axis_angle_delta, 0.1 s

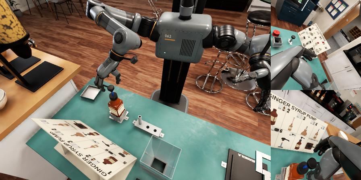R 512 -260 1043, -1 -2 -100, 74 -68 1, 59, tips 16 9 124, 27 84 124, 6 84 125, -13 40 65. L 480 275 1128, 75 -61 -26, -53 -78 32, 96, tips 17 13 122, 29 -106 123, 6 -107 125, -18 -107 121. Base. Camera 886 31 1523, -60 -26 -76, -33 94 -6

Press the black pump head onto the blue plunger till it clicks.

right position: 0.0 0.0 1.9; rotation: -0.33 -0.94 0.03 0.2; gripper: 5.9; thumb: 0.0 -0.1 0.0; index: 0.0 0.0 0.0; middle: 0.0 0.0 0.0; ring: 0.0 0.0 0.2
left position: 0.0 0.0 0.0
base: 0.0 0.0 0.0
